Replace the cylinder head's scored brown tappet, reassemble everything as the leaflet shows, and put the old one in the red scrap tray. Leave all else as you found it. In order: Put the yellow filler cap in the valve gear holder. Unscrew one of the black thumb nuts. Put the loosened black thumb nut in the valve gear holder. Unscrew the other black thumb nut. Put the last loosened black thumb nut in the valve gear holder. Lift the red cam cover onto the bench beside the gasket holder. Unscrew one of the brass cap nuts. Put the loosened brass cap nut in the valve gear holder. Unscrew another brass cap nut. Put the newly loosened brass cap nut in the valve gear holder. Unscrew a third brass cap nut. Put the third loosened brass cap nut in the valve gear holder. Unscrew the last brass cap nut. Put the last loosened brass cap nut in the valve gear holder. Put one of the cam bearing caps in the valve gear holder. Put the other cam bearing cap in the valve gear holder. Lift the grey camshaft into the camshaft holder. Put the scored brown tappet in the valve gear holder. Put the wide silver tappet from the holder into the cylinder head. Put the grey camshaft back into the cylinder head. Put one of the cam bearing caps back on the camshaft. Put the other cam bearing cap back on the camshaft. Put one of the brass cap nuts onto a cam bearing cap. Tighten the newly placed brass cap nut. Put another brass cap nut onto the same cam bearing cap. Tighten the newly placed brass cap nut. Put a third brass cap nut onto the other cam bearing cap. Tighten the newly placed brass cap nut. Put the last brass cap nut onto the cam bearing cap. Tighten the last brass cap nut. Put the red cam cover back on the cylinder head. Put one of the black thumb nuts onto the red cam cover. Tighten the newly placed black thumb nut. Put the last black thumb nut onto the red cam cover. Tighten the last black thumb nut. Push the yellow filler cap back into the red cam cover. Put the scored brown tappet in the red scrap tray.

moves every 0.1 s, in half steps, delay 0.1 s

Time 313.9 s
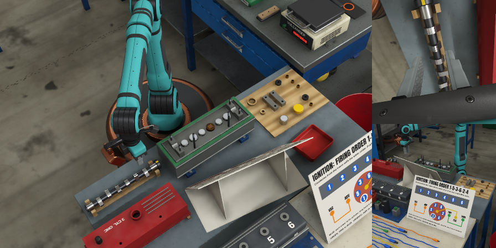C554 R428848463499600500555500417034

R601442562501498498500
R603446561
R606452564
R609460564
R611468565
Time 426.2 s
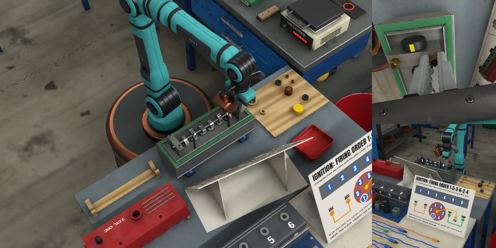C554 R521848511500600500556500417012

R499500502500630500500
R499500502500622500500
R500500502500584500500
hold
hold
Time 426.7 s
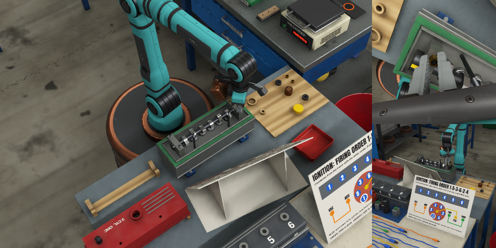C554 R521848511500600500473499404012

hold
R499500502500500500500
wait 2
R499500502500498500514
R499500502500498500511
hold
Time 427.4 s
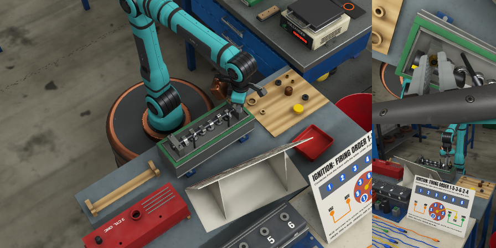C554 R521848511500600500471500404022

hold
R498498501500492500500
R498498501500456500500
R498496501500414500500
R498496502500384500500
